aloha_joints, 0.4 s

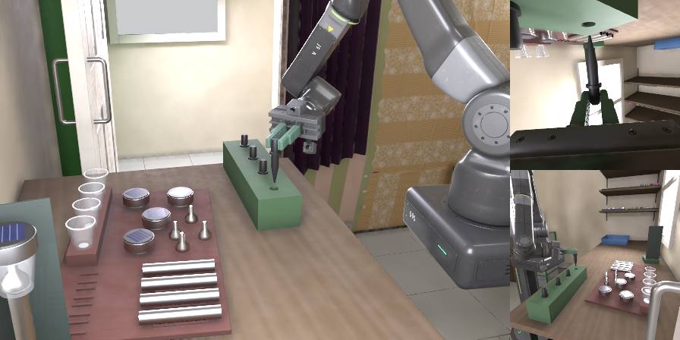R joints 50 51 96 74 90 -147, 439 -151 169, 59 79 -16, -80 60 0, 15. Torso joints 455. Camera 628 818 527, -14 -91 -39, -99 14 1
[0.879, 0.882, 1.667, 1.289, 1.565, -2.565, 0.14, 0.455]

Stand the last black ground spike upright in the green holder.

[0.883, 0.982, 1.649, 1.296, 1.558, -2.654, 0.00, 0.455]
